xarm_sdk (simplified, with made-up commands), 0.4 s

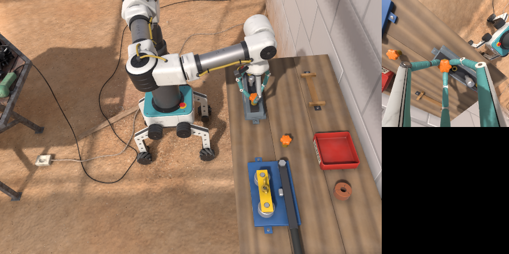R 430 -506 946, 0 0 -100, -11 99 0, 28, tips 0 -21 198, 17 8 197, -19 11 197. Base. Camera 294 -1316 1865, -8 60 -80, 99 0 -11
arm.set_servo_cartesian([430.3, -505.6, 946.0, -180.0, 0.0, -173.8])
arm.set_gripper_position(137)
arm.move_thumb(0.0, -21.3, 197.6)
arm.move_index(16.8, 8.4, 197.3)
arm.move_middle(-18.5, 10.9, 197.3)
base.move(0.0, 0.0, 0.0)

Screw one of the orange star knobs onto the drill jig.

arm.set_servo_cartesian([432.2, -501.7, 945.4, -179.9, -0.1, -236.8])
arm.set_gripper_position(64)
arm.move_thumb(-2.0, 9.3, 186.3)
arm.move_index(-13.8, -4.4, 184.5)
arm.move_middle(19.0, -19.5, 175.4)
